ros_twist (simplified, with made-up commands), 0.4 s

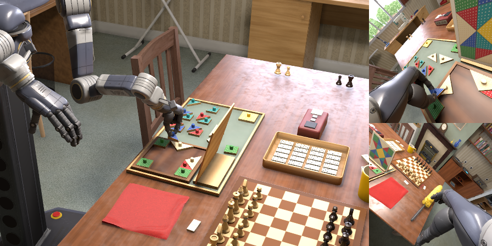R 324 -449 362, 0 0 -100, 100 0 0, 96, tips 15 -12 123, 21 106 124, 4 106 125, -13 107 122, -28 104 102. L 468 93 72, 0 0 -100, -50 -87 0, 2, tips 15 -34 124, 16 -56 126, 7 -44 66, -10 -42 58, -22 -41 53. Base. Camera 873 -1413 1024, -20 84 -51, 97 25 2

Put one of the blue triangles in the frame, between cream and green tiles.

right_twist: {linear: {x: 0.000, y: 0.000, z: 0.000}, angular: {x: 0.00, y: 0.00, z: 0.00}}
right_gripper: {position: 0.096}
right_thumb: {thumb_x: 0.000, thumb_y: 0.000, thumb_z: 0.000}
right_index: {index_x: 0.000, index_y: 0.000, index_z: 0.000}
right_middle: {middle_x: 0.000, middle_y: 0.000, middle_z: 0.000}
right_ring: {ring_x: 0.000, ring_y: 0.000, ring_z: 0.000}
right_little: {little_x: 0.000, little_y: 0.000, little_z: 0.000}
left_twist: {linear: {x: -0.010, y: -0.047, z: -0.035}, angular: {x: 0.00, y: 0.00, z: 0.34}}
left_gripper: {position: 0.000}
left_thumb: {thumb_x: 0.000, thumb_y: 0.000, thumb_z: 0.000}
left_index: {index_x: 0.000, index_y: 0.000, index_z: 0.000}
left_middle: {middle_x: 0.000, middle_y: 0.000, middle_z: 0.000}
left_ring: {ring_x: 0.000, ring_y: 0.000, ring_z: 0.000}
left_little: {little_x: 0.000, little_y: 0.000, little_z: 0.000}
cmd_vel: {linear: {x: 0.000, y: 0.000}, angular: {z: 0.000}}
